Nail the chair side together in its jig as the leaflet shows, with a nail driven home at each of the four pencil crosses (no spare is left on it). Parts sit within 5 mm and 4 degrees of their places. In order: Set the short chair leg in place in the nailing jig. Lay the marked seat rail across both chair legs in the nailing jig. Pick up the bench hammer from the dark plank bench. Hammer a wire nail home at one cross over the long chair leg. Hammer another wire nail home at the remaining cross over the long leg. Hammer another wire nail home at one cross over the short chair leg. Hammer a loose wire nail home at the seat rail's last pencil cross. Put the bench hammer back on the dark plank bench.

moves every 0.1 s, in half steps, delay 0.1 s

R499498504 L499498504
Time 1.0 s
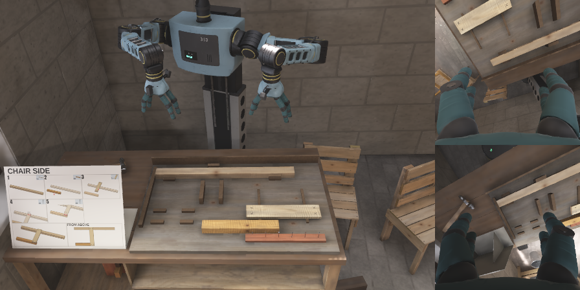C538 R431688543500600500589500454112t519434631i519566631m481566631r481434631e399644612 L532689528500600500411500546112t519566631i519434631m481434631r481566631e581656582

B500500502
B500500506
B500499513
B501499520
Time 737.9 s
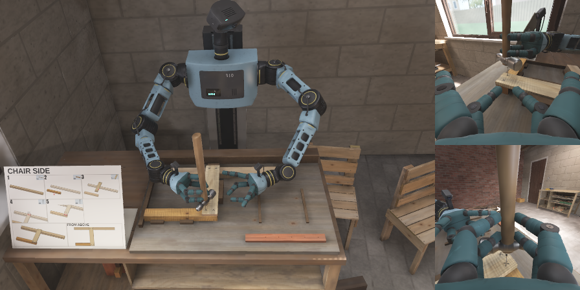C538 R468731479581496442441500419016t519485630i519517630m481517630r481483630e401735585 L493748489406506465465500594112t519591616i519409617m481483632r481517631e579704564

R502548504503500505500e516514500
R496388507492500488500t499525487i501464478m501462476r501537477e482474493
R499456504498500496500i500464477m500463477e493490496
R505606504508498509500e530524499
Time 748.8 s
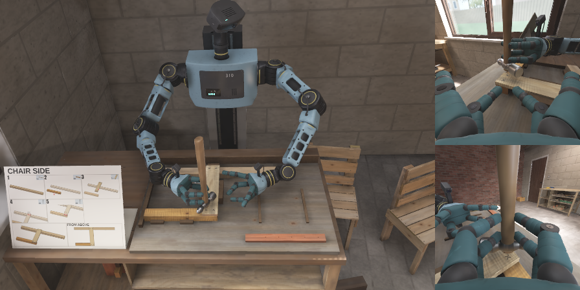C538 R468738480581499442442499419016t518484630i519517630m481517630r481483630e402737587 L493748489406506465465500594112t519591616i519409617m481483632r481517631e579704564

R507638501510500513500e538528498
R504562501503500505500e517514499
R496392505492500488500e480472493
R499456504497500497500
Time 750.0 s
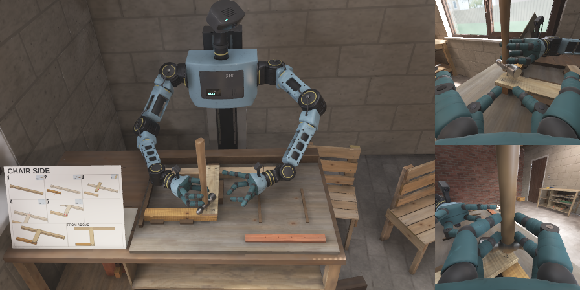C538 R468741480581500442442499419016t518484630i519517630m481517630r481483630e404738586 L493747489406506465465500594112t519591616i519409617m481483632r481517631e579704564

R506604502507500511500e531522498
R503548503503500505500e517514499
R496390507492500491500e480474493
R498456506498500496500e491490498
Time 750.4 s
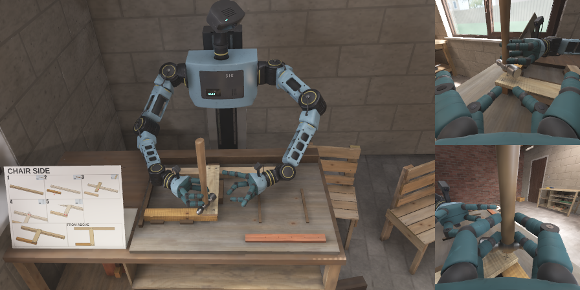C538 R468741480581500442442499419016t518484630i519517630m481517630r481483630e404738586 L493747489406506465465500594112t519591616i519409617m481483632r481517631e579704564

R505604504508498509500e533522499
R503550503503500503500e517514499
R498390506491500489500e480474493
R499456504497500497500e490490497
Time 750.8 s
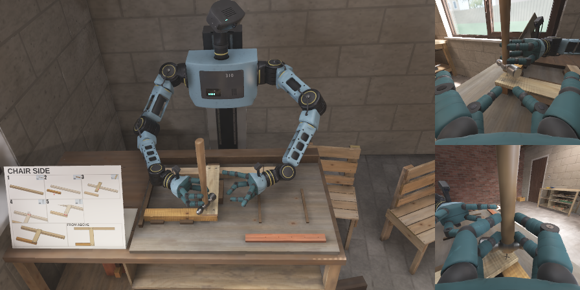C538 R468741480581499442442499419016t518485630i519517630m481517630r481483630e404738586 L493747489406506465465500594112t519591616i519409617m481483632r481517631e579704564

R505604504507500511500e533524499
R502548504505500504500e516514500
R496388507493500489500e480472493
R499456504498500496500e490488497
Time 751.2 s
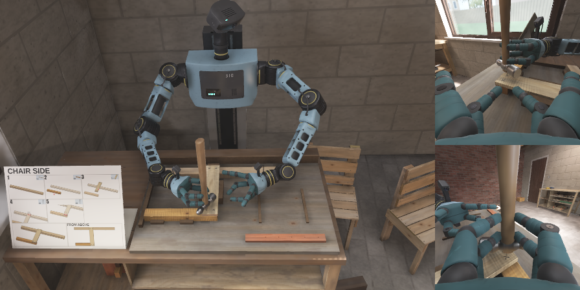C538 R468739480581499442442499419016t518484630i519517630m481517630r481483630e402736586 L493748489406506465465500594112t519591616i519409617m481483632r481517631e579704564

R506606502507500511500e531522498
R503550503503500503500e516514500
R496388507492500488500e480474493
R499456504498500496500e491490498
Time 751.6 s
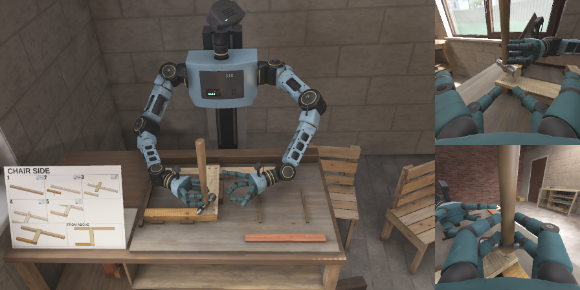C538 R468739480581499441441499419016t518484630i519517630m481517630r481483630e402736586 L493748489406506465465500594112t519591616i519409617m481483632r481517631e579704564

R505604504507498511500e533522499
R502550504503500505500e516514500
R496390507493500489500e480474493
R499456504498500496500e490490497
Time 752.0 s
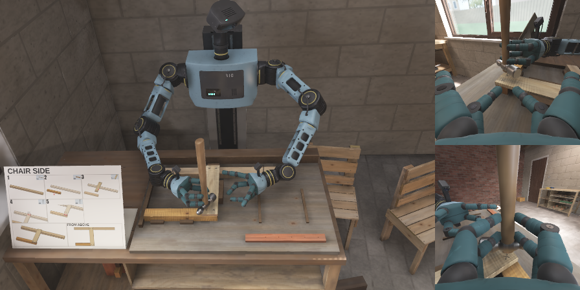C538 R468741480581499442442499419016t518485630i519517630m481517630r481483630e404738586 L493747489406506465465500594112t519591616i519409617m481483632r481517631e579704564

R506604502507500511500e531522498
R503548503502500504500e516514500
R496388507492500488500e480474493
R498456506498500496500e489488498
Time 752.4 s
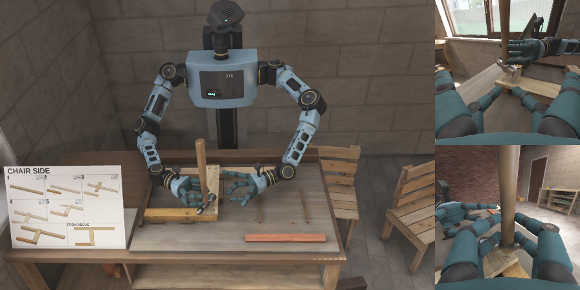C538 R468741480581500442442499419016t518485630i519517630m481517630r481483630e404738586 L493747489406506465465500594112t519591616i519409617m481483632r481517631e579704564

R505604504508498509500e533520499
R503550503503500505500e517514499
R498390506492500491500e481474494
R499456504497500497500e491490498
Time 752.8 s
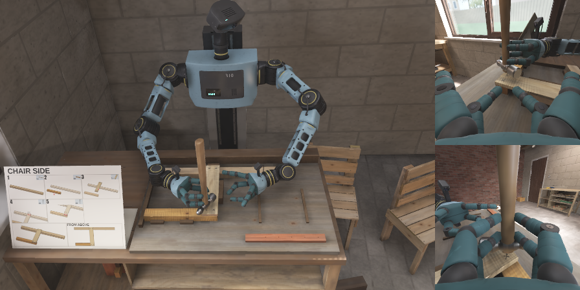C538 R468739480581499442442499419016t518484630i519517630m481517630r481483630e402736586 L493748489406506465465500594112t519591616i519409617m481483632r481517631e579704564

R505604504508500509500e533522499
R502550504503500503500e516514500
R496388507492500488500e480476493
R499456504497500497500e490490497
